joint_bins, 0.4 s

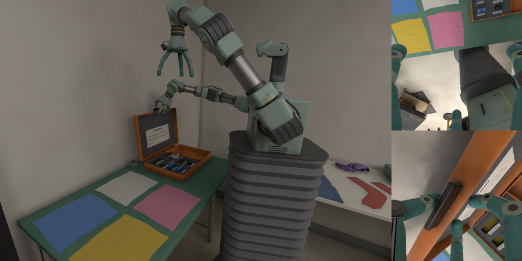R joints 97 48 -86 66 -136 87 15, 709 -456 366, 54 -19 -82, -77 29 -57, 43, tips 0 -33 145, 24 14 143, -24 14 143. L joints 142 0 -108 51 -95 142 -94, 454 -1 636, 0 0 -100, 0 -100 0, 142, tips 0 82 147, 71 -41 147, -71 -41 147. Torso joints 502. Base. Camera 246 818 622, 13 -95 -28, -99 -15 4

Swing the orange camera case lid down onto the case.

139 135 121 146 131 153 125 72 128 127 131 133 131 131 123 131 132 128 128 128 128 128 128 128 255 128 128 128 128 128 128 128 128 128 128 128 128 128
